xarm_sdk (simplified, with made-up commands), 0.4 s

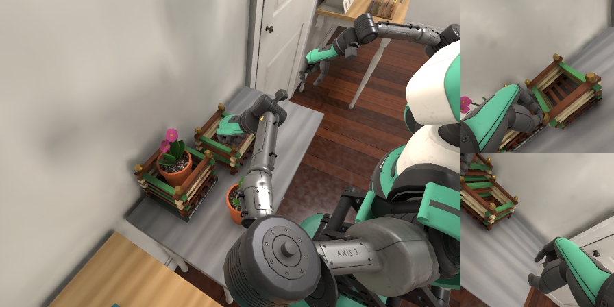R 453 -240 1003, 0 0 -100, 97 23 0, 15, tips 15 26 124, 15 68 126, 6 43 74, -10 40 66, -22 39 60. L 518 132 962, 0 0 -100, -100 0 0, 0, tips 13 -41 124, 17 -51 125, 6 -44 68, -10 -41 61, -21 -40 55. Base. Camera 242 513 1514, 37 -49 -79, -80 -60 0
right.set_servo_cartesian([453.1, -239.7, 1003.3, 179.9, 0.0, 103.4])
right.set_gripper_position(131)
right.move_thumb(15.4, 25.7, 124.2)
right.move_index(15.5, 67.9, 125.6)
right.move_middle(6.4, 43.1, 74.3)
right.move_ring(-10.1, 40.0, 66.0)
right.move_little(-21.7, 38.7, 59.5)
left.set_servo_cartesian([517.6, 132.2, 961.7, -179.8, 0.1, -89.9])
left.set_gripper_position(0)
left.move_thumb(13.2, -40.8, 123.8)
left.move_index(17.1, -50.9, 125.4)
left.move_middle(6.4, -44.3, 68.2)
left.move_ring(-9.8, -41.0, 60.6)
left.move_little(-21.1, -40.2, 54.7)
base.move(0.0, 0.0, 0.0)

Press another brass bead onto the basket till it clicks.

right.set_servo_cartesian([453.9, -239.3, 1003.9, 179.9, 0.0, 103.4])
right.set_gripper_position(129)
right.move_thumb(15.7, 26.0, 124.2)
right.move_index(15.4, 67.6, 125.6)
right.move_middle(6.3, 43.4, 73.8)
right.move_ring(-10.2, 40.2, 65.5)
right.move_little(-21.4, 38.7, 59.6)
left.set_servo_cartesian([520.2, 108.4, 983.4, -180.2, 0.2, -86.2])
left.set_gripper_position(1)
left.move_thumb(15.7, -50.1, 121.0)
left.move_index(18.2, -40.9, 122.2)
left.move_middle(6.4, -43.8, 68.7)
left.move_ring(-10.0, -41.6, 59.9)
left.move_little(-20.9, -40.3, 55.3)
base.move(0.1, 0.1, 0.0)
